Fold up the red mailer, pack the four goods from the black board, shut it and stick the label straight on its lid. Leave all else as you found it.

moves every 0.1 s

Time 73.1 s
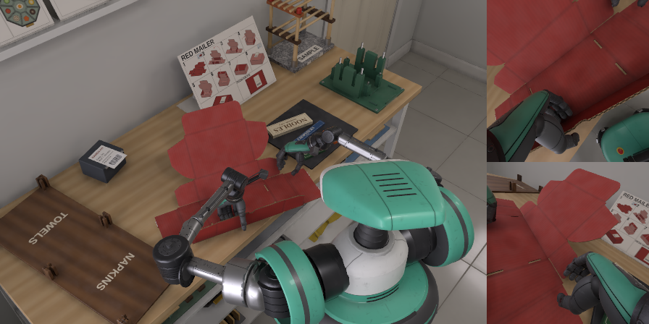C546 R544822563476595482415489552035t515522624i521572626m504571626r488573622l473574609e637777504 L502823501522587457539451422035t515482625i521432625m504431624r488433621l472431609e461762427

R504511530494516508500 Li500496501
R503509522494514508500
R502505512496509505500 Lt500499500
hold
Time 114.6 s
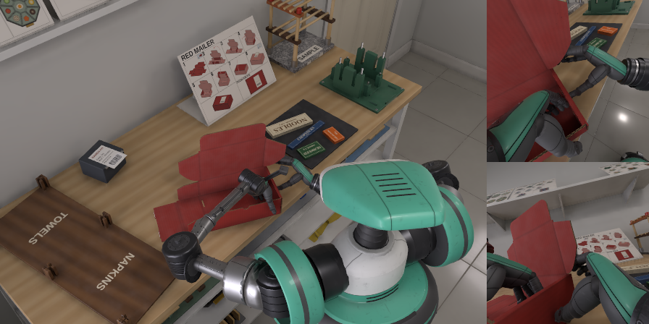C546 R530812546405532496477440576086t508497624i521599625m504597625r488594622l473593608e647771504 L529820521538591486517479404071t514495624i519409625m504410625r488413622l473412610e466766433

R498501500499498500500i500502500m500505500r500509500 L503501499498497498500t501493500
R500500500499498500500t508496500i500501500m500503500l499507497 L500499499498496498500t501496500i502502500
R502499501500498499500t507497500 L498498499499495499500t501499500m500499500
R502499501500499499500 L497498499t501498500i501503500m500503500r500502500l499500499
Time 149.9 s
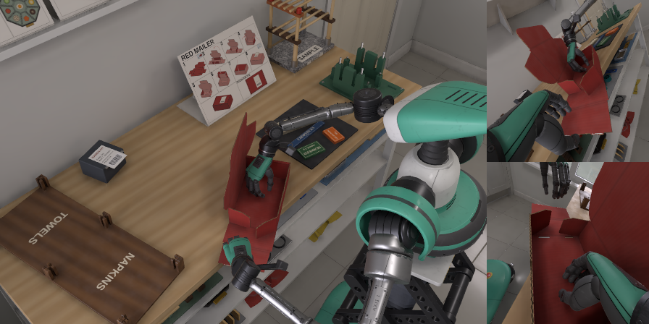C546 R524824537525596491424514437020t515530624i521564625m504565625r487565622l473567610e608762580 L505814463499595532514532406045t515483624i521423625m504424625r487422622l472421609e571775374

Rr499514503 L490505493513511501500
L490504493513511501500
L490504494513510501500
L490504494513510501500
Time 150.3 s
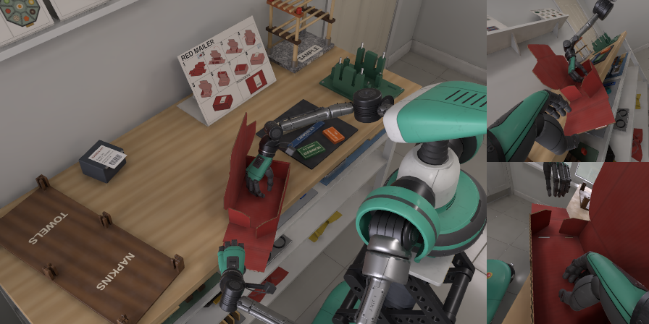C546 R523824537525596491424514437020t515530624i521564625m504565625r488565622l473567610e608762580 L501815461503587550499550413045t515483624i521423625m504424625r487422622l472421609e570783379

L490504494513511501500
L490504495513511501500
L493503497508507501500
Rm500506503
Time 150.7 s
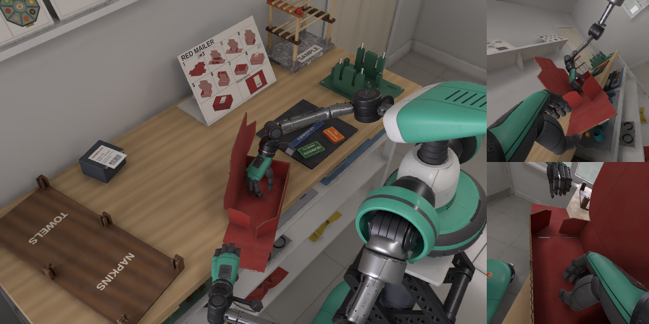C546 R523824537525596491424514437020t515530624i521564625m504565625r488565621l473567610e608762580 L498816460509579561488562422045t515483624i521423625m504424625r487422622l472421609e565788386

hold
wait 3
L498502500
Rr499515503
hold
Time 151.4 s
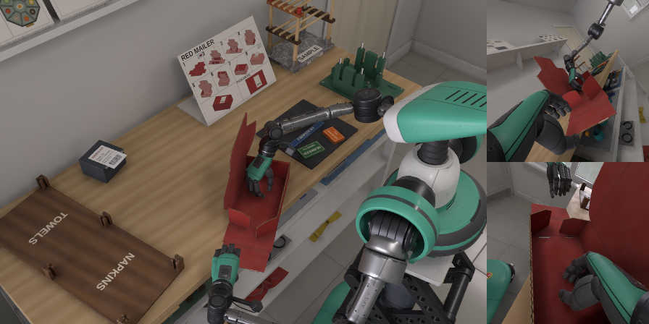C546 R523824537525596491424514437020t515530624i521564625m504565625r488565621l473567610e608762580 L498816460509579561488561422045t515483624i521423625m504424625r487422622l472421609e565788386

hold
L504499503495495499500t500494500i500505500m500505500r500506500l500505500e508493489
L509498506489489498500t500488500i500511500m500511500r500511500l500511500
Rr499515504 L512497507486487498500t500488500i500512500m500512500r500512500l500512500
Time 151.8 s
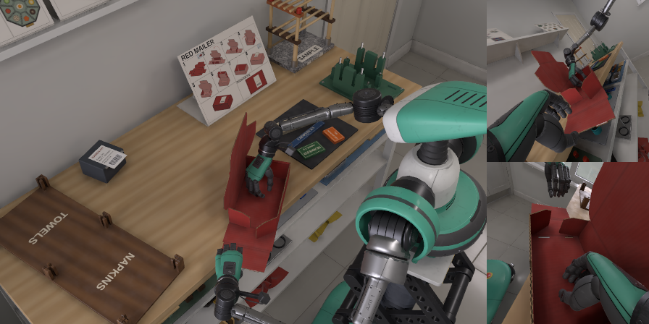C546 R523824537525596491424514437020t515530624i521564625m504565625r488565621l473567610e608762580 L501816461505585553497553415031t515476624i521430625m504431625r487430622l472428609e568785382

L511497508486487498500t500489500i500511500m500511500r500511500l500511500
L511497509487488498500t500494499i500504499m500502499r500506500l500506500
Rm499505504 L511497509487488498500t500501500i500502500m500501500r500502500l500502500
L511498508487488498500t499500500r500501500l500501500
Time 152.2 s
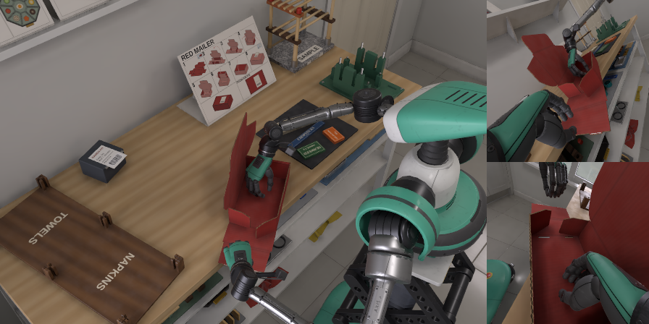C546 R523824537525596491424514437020t515530624i521564625m504565625r488565621l473567610e608762580 L505815463500593538512538408017t515469624i521437625m504436625r487437622l472436609e573777374

L511498508487487498500t501491497i499506498m500504499
L511498509487487498500t500500501i500501500m500502500
L511497510487488498500t500497500i500502500
Rm500506503 L511498510487488498500t501492497i500504499m500502499e485475496
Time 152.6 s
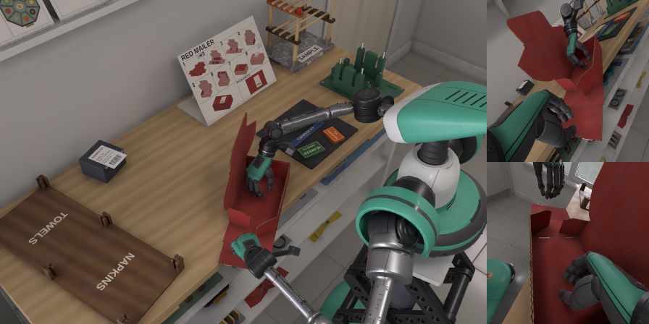C546 R523824537525596491424514437020t515530624i521564625m504564626r488565622l473567610e608762580 L511814466496599517532517407013t515467624i521440625m504438625r487438622l472436609e572768370

L510498510488487497500t500499500i500499500m500501500e483479499
L508502511496486496500t500503501i500498501m500500501
Rr498514503 L506505511504484495500m500499501
L506508511508483494500
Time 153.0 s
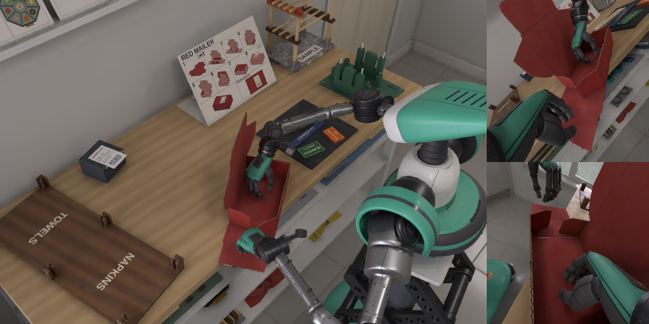C546 R523824537525596491424513437020t515530624i521564625m504564626r488565622l473567610e608762580 L515815470500599513552511415013t515467624i521439626m504439625r487438622l472436609e568764370

Rm500506503 L505507512509483494500
Rr498513503 L505507513509484495500
L505507513509484495500
L504507513509483495500
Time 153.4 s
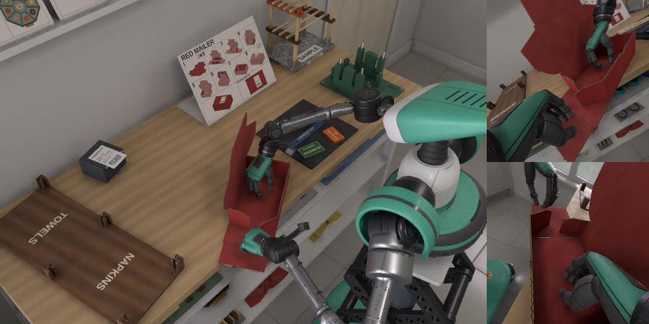C546 R523824537525596491424514437020t515530624i521564625m504564626r487565622l473567610e608762580 L518817476503597526571516432014t515468624i521439626m504439625r487438622l472436609e573771371

L504507514509483495500
Rm501506502 L504507514509483494500
L503506515509484494500
L502505515509484495500
